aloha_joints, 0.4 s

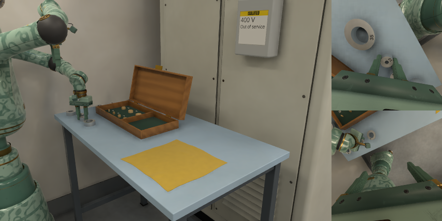R joints 112 45 -75 131 -108 127 -135, 308 -163 340, 0 0 -100, 0 -100 0, 110. L joints 73 11 -95 89 -141 97 -81, 416 -1 16, 0 0 -100, -75 66 0, 31. Torso joints 371. Base. Camera 192 -1424 489, 43 85 -30, 89 -46 -1
[1.279, 0.193, -1.658, 1.546, -2.459, 1.690, -1.407, 0.28, 1.954, 0.784, -1.310, 2.282, -1.891, 2.219, -2.357, 1.00, 0.371, 0.000, 0.000, 0.000]

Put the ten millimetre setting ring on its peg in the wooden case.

[1.385, 0.219, -1.628, 1.601, -2.391, 1.763, -1.434, 0.00, 1.954, 0.784, -1.310, 2.282, -1.892, 2.219, -2.357, 1.00, 0.372, 0.000, 0.000, 0.000]
